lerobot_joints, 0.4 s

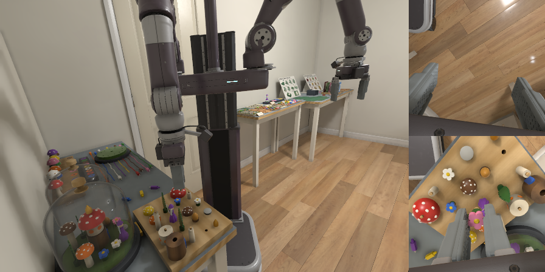R joints -12 57 18 91 2 13 92, 448 -101 921, 1 1 -100, 99 15 1, 21. L joints 89 26 27 103 0 24 -89, 68 547 1057, 0 0 -100, 0 100 0, 94. Torso joints 882. Base. Camera 879 25 1199, -94 -10 -32, -8 99 -8
{"right_j1.pos": -12.4, "right_j2.pos": 57.0, "right_j3.pos": 18.1, "right_j4.pos": 91.0, "right_j5.pos": 1.7, "right_j6.pos": 13.3, "right_j7.pos": 92.0, "right_grip.pos": 22, "left_j1.pos": 88.8, "left_j2.pos": 25.8, "left_j3.pos": 27.4, "left_j4.pos": 103.3, "left_j5.pos": 0.0, "left_j6.pos": 23.6, "left_j7.pos": -88.8, "left_grip.pos": 100, "t1.pos": 882.0, "forward.pos": 0.0, "left.pos": 0.0, "turn_left.pos": 0.0}

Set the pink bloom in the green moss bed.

{"right_j1.pos": -1.0, "right_j2.pos": 46.7, "right_j3.pos": 31.3, "right_j4.pos": 100.4, "right_j5.pos": 7.4, "right_j6.pos": 1.4, "right_j7.pos": 74.9, "right_grip.pos": 20, "left_j1.pos": 88.8, "left_j2.pos": 25.9, "left_j3.pos": 27.4, "left_j4.pos": 103.2, "left_j5.pos": 0.0, "left_j6.pos": 23.6, "left_j7.pos": -88.8, "left_grip.pos": 100, "t1.pos": 882.0, "forward.pos": 0.0, "left.pos": 0.0, "turn_left.pos": 0.0}
